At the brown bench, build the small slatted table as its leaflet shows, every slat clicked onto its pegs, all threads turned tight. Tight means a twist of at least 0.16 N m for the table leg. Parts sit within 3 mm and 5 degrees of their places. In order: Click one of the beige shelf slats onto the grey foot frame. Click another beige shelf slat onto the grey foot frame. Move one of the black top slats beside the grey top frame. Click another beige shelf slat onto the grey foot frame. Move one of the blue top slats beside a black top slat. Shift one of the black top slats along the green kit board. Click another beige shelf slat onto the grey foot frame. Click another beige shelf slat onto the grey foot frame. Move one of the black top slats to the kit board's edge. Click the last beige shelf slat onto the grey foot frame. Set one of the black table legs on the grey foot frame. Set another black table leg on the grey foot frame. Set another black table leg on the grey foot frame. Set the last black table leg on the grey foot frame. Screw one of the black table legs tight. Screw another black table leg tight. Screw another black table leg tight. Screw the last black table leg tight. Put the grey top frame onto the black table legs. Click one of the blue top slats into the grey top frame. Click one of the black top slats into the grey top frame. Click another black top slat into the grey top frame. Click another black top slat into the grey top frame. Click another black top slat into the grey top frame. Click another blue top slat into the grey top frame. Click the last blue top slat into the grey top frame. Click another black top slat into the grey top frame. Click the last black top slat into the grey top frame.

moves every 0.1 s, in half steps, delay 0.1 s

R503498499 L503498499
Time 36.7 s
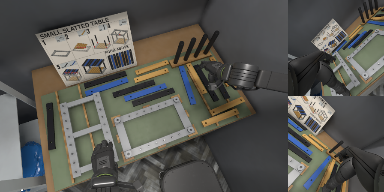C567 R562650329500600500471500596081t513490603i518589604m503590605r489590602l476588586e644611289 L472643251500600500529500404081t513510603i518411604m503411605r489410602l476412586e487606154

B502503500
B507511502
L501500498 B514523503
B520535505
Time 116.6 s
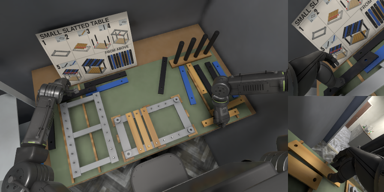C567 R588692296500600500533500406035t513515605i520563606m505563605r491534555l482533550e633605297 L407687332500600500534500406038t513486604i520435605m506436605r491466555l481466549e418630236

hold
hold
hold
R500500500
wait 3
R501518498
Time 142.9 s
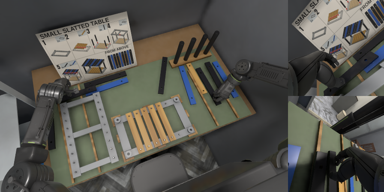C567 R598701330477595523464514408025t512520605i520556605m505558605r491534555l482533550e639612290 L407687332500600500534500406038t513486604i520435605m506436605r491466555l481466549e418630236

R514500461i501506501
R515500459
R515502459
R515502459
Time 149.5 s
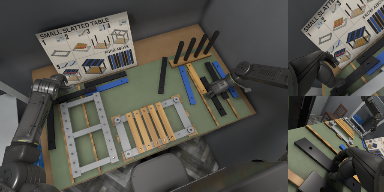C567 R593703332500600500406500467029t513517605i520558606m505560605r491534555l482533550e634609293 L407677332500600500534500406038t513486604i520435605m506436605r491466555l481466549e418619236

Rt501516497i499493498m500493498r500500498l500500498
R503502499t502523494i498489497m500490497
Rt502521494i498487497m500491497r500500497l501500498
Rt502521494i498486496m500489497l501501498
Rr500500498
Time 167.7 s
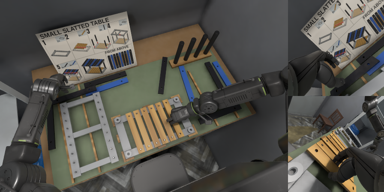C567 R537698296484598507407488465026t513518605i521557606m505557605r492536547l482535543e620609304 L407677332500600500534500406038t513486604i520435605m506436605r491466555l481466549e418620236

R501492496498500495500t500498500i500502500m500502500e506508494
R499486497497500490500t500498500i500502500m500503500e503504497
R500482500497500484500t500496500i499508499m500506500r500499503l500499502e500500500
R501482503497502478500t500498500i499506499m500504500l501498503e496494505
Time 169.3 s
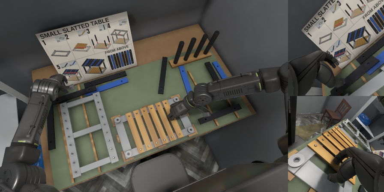C567 R540698301509600503406509466034t513515605i519562604m505561604r492534555l482533549e617609305 L407677331500600500534500406038t513486604i520435605m506436605r491466555l481466549e418619236

Ri501503502m500505502l500499501
Ri501504502m500506502
Rm500507502
Ri501505503
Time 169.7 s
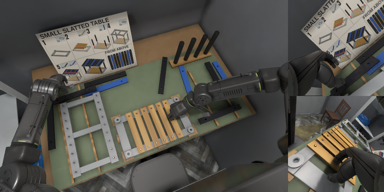C567 R540698301508600503406508466034t513515605i520561604m505560604r492534555l482532550e617609305 L407677332500600500534500406038t513486604i520435605m506436605r491466555l481466549e418620236

R508510501t500495500i501511502m499514502
R509488503t500494500i501514502m499516502
R509468522501504496500i501515501m500515501
R506446553501510498500i501514500m500512501
R505430587502516501500i500500499m501499499
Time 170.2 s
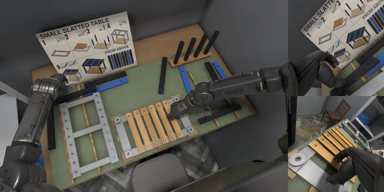C567 R541696303509600503406509466051t513510605i520573606m505575606r492534555l482532550e619608305 L407677332500600500534500406038t513486604i520435605m506436605r491466555l481466549e418620236

R508424613501522503500i499495499m501493499
R508424631501524504500i499494500e503470503
R509426639498526506500i500497500m500496500e495474507
R509426644500526506500
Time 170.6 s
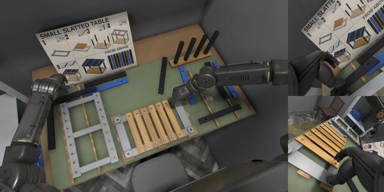C567 R542685319508600502403509477050t513509605i520571605m506572605r492534555l482532550e621603304 L407677332500600500534500406038t513486604i520435605m506436605r491466555l481466549e418619236

R509426644501526504500
R510424642501526504500m500499500
R509426639501526504500
R509426639502528505500e449490528
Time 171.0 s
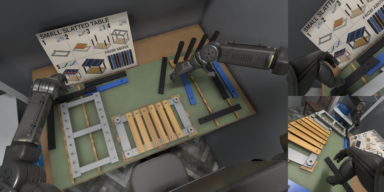C567 R544673343506600500401505491049t513509605i520570605m505570605r492534555l482532550e619600306 L407677332500600500534500406038t513486604i520435605m506436605r491466555l481466549e418619236

R509426639502528505500e437488533
R510428638502526505500e427488531
R508432631502524505500e414494533
R507448609503520503500e410500531
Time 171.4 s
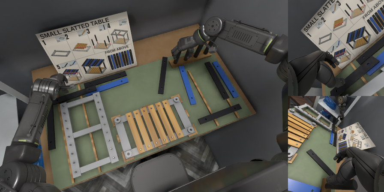C567 R545661367502600499400502506049t513509605i520570605m505570605r492534555l482532550e610598311 L407677332500600500534500406038t513486604i520435605m506436605r491466555l481466549e418620235

R506472579502516501500e420504522
R504492546502510501500
hold
R502502505
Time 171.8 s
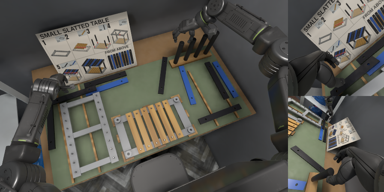C567 R546654383500600499401500516049t513509605i520570605m505570605r492534555l482532550e598598314 L407677332500600500534500406038t513486604i520435605m506436605r491466555l481466549e418620235

hold
hold
hold
R501508496503502499500t500502500i500497500m500497500
R501516496t500504500i500495500m500495500
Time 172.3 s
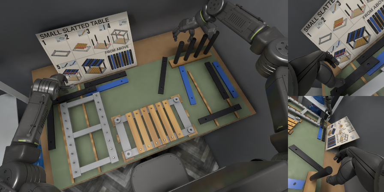C567 R546655384500600500401500517049t513509605i520570605m505570605r492534555l482532550e597598315 L407677332500600500534500406038t513486604i520435605m506436605r491466555l481466549e418620235

R503526497t500504500i500495500m500495500
R503532497t500504500i500495500m500495500
R503536497t500504500i500495500m500495500
R501536496t500504500i500495500m500495500
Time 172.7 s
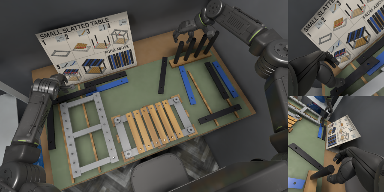C567 R546658384501600500402500518039t513513605i520564606m505564605r492534555l482532550e597600315 L407677332500600500534500406038t513486604i520435605m506436605r491466555l481466549e418620235

R499528496t500505500i500494500m500495500
R499520496t500505500i500494500m500495500
Rt500505500i500494500m500495500
R501506496500498500500t500505500i500494500m500495500
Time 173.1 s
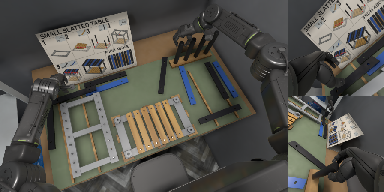C567 R546664384500600500402500518027t513518605i520557606m505557605r492534555l482532550e595603314 L407677332500600500534500406038t513486604i520435605m506436605r491466555l481466549e418620235

R501502496t500505500i500494500m500495500
Rt500501500i500499500m500495500
R501500496500498500500m500497500
Rt501510497i499494498m500497498l500500499
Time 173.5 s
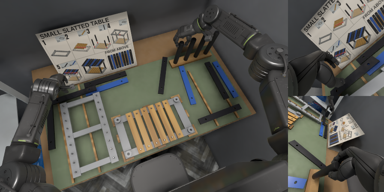C567 R546664384500600500401500517020t512520605i521553606m505552606r492534555l482532550e594604314 L407677332500600500534500406038t513486604i520435605m506436605r491466555l481466549e418620235

Rt502517495i498491497m500495497r500500498l501500498
Ri498491497
Rt501515496r500500497l501500498
Rl501500498
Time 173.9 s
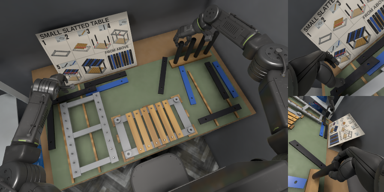C567 R546665384500600500401500516018t513522604i520553606m506552605r492534554l483532548e594604315 L407677332500600500534500406038t513486604i520435605m506436605r491466555l481466549e418620235

Rr500500498
Rr500500498l500500498
R502498494
Rr500500498l500500498
hold
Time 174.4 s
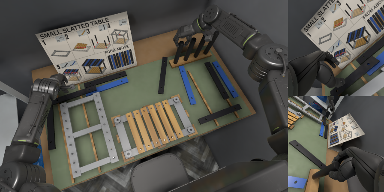C567 R546665384500600500401500516018t512522604i520553606m506552605r492533551l483533546e594604315 L407677332500600500534500406038t513486604i520435605m506436605r491466555l481466549e418620235

Rr500501498l500501499
hold
hold
R500478494
R496458488500498500500m499494498r499501499l500501499
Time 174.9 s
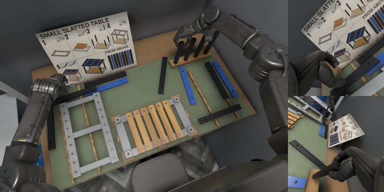C567 R546665384500600500401500516018t512522604i520553606m506552605r492534549l482534544e594604314 L407677332500600500534500406038t513486604i520435605m506436605r491466555l481466549e418620235

R487446465500490500500
R472452437500480500500e543468492
R454466403500468500500t502517495i499490497m500494497r500501499l500501499e549466488
R439478374500458500500t503519495i499489497m500493497
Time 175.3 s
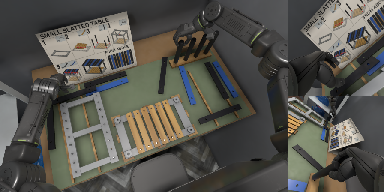C567 R543657378501600501400501510018t512522604i520553606m505551605r491535548l482535543e600600314 L407677332500600500534500406038t513486604i520435605m506436605r491466555l481466549e418619235

R430486358500454500500t503520494i498488496m500492496r500501499
R427490350497450501500
R426490347497450501500
R424490347497448501500e490492505
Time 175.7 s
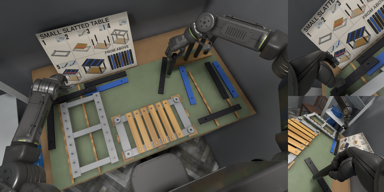C567 R532655356501600501401501484017t512522604i520552606m505551605r491536547l482535542e607596312 L407677332500600500534500406038t513486604i520435605m506436605r491466555l481466549e418619235

R424490347497448501500e480488508
R426492347497448501500
R426492347498450499500
R425494349498450499500
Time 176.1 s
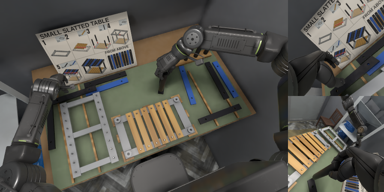C567 R520654331500600501410501456017t512522605i520552606m505551605r491536547l482535542e606594313 L407677332500600500534500406038t513486604i520435605m506436605r491466555l481466549e418620235

R426496347498450499500
R426496347497450501500e417498517
R426498347499450502500
R425498349499450502500
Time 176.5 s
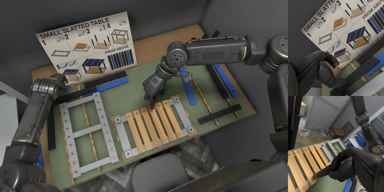C567 R507653307501600501426501433017t512522605i520552606m505551605r491536547l482535542e596594315 L407677332500600500534500406038t513486604i520435605m506436605r491466555l481466549e418620235

R425500349499448502500
R425500349497450501500e375512497
R425498349497450501500e364508489
R429498351498452499500
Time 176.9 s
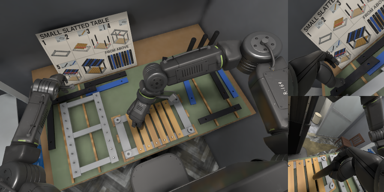C567 R494653282500600501448501415017t512522605i520552606m505551605r491536547l482535542e578594316 L407677332500600500534500406038t513486604i520435605m506436605r491466555l481466549e418619235

R437502364500456500500
R444502384499462502500
R464514419499472502500
R479524452
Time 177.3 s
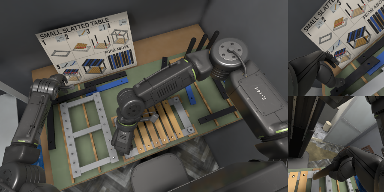C567 R483654261501600501471501404017t512522605i520552606m505551605r491536547l482535542e556595312 L407677332500600500534500406038t513486604i520435605m506436605r491466555l481466549e417620235

R493522478
R501512492499498502500
hold
hold
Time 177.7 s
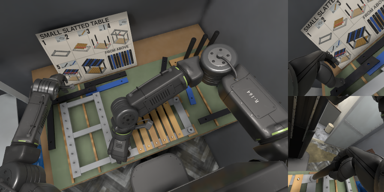C567 R481657257500600500475500403017t512522605i520552606m505551605r491536547l482535542e550599310 L407677332500600500534500406038t513486604i520435605m506436605r491466555l481466549e418620235

hold
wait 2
R504500501
hold
hold
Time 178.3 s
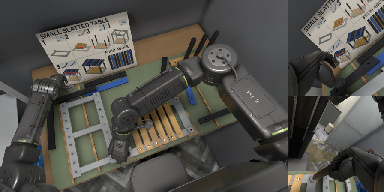C567 R481657257500600500476500403017t512522605i520552606m505551605r491536547l482535542e550599310 L407677332500600500534500406038t513486604i520435605m506436605r491466555l481466549e418620235

hold
hold
R502502501499500497500
R501504503497500497500
R501508503
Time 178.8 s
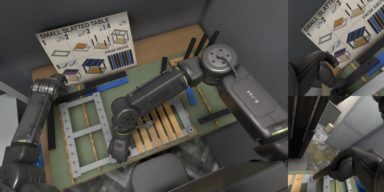C567 R481657257501600500476500403017t512522605i520552606m505551605r491536547l482535542e550599310 L407677332500600500534500406038t513486604i520435605m506436605r491466555l481466549e418620235

R501510503499500497500
R502512501
R503512499
R503512499
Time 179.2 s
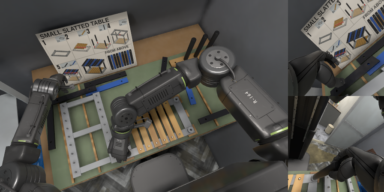C567 R481659258502600499476499403017t512522605i520552606m505551605r491536547l482535542e550601309 L407677332500600500534500406038t513486604i520435605m506436605r491466555l481466549e418620235

R503510499
R504508499
hold
R504502499
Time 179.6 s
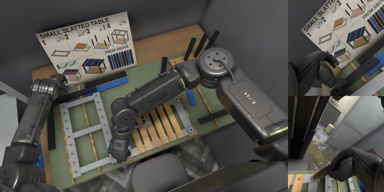C567 R481661257502600499476499403017t512522604i520553606m505551605r491536547l482535542e550602309 L407677332500600500534500406038t513486604i520435605m506436605r491466555l481466549e418620235

hold
R504498499
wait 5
R506500500501510503500
R509500499502518505500
R509500499502520505500
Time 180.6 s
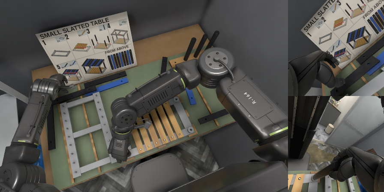C567 R481661257502600499475500403017t512522604i520553606m505552605r491536547l482535542e550602309 L407677332500600500534500406038t513486604i520435605m506436605r491466555l481466549e418620235

R506500500503520503500
R506500500502550501500
R504500501502588501500e523432513
R506500502500610500500e524424511
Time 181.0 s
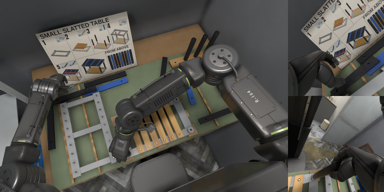C567 R481661258500600501461501408017t510523604i520553606m505552605r491536547l482535542e553599311 L407677332500600500534500406038t513486604i520435605m506436605r491466555l481466549e418620235

R506500500497614501500t506519495e528480510 Le503504503
R507502498497614501500e533550510
R504500499499624502500
R504500501501634504500e497598490
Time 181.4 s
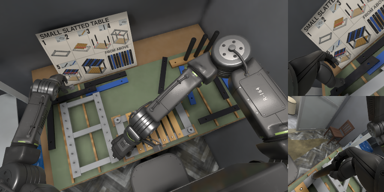C567 R481661258501600501415502448017t511523604i521553606m505553605r491536547l482535542e558594313 L407677332500600500534500406038t513486604i520435605m506436605r491466555l481466549e418621235

R504500501501642504500e456564475
R503498499501644504500i497485495e409496463
R501498496499644502500e363404444
R503498499501628503500e348332415
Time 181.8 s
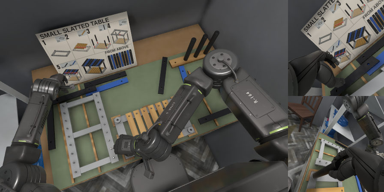C567 R482661258501600500403501522017t513523605i521554606m505553605r491536547l482535542e553605310 L407677332500600500534500406038t513486604i520435605m506436605r491466555l481466549e418621235

R502500501503586503500e390356428
hold
Rt504520493i498488496m499492497
hold
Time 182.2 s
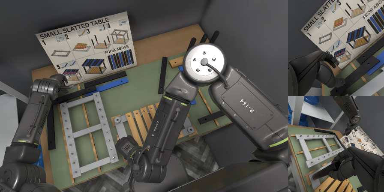C567 R481661258499600500430500571017t512522605i520552606m505551605r491536547l482535542e534584300 L407677332500600500534500406038t513486604i520435605m506436605r491466555l481466549e418621235

R504500501
Rt504517495i498489497m500494498
R503498499t501508499i499496499m500498500
R503496499t499500500i500501500m500501500
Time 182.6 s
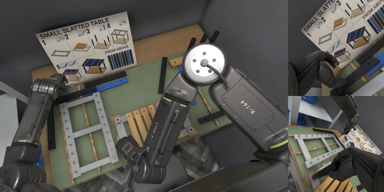C567 R482661258499600500431500572017t513522605i520552606m505551605r491536547l482535542e533583299 L407677332500600500534500406038t513486604i520435605m506436605r491466555l481466549e418621236

R504480499t499499500i500501500m500501500
R506460502t500499500i500502500m500502500e513468505
R518446521t500499500i500502500m500503500e537462520
R534446546500498500500t500497500i500505500m500505500e570472542
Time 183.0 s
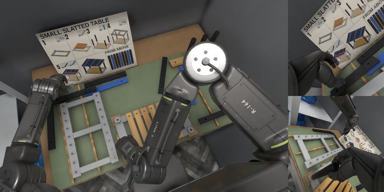C567 R482658259499600500431499572022t512519605i520555606m505553605r491536547l482535542e534581299 L407677332500600500534500406038t513486604i520435605m506436605r491466555l481466549e418621235

R554462581500496500500t500492499i500510499m500511500r500500501l500499501e602464554
R570478611500494500500t500489499i500513499m500514500r500498505l500498504e627454555
R581492627500492500500t500493500r500499504l501497504e646450549
R586496631500492500500m501506500r500498504l501499505e661468543
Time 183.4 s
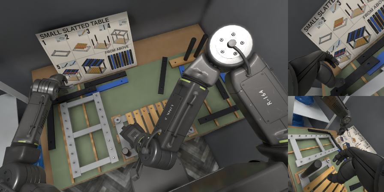C567 R488652270499600500429499571039t512512604i520564605m505564605r492535549l482534544e548575307 L407677332500600500534500406038t513486604i520435605m506436605r491466555l481466549e418621235

R586498631501492498500r500498503e672492537
R586498631501492498500r500499503e673500522
R586500633501492498500l500500502e664500506
R588500634500492500500e650498491
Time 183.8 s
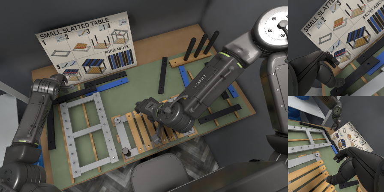C567 R502651292500600500426500567048t512509605i520569605m506569605r492533553l482533549e576571313 L407677332500600500534500406038t513486604i520435605m506436605r491466555l481466549e418621235

R588498634500492500500r500501501e647518483
R588498634500492500500e642536477
R588498634502492501500e625550473
R587500636503492499500e608552471
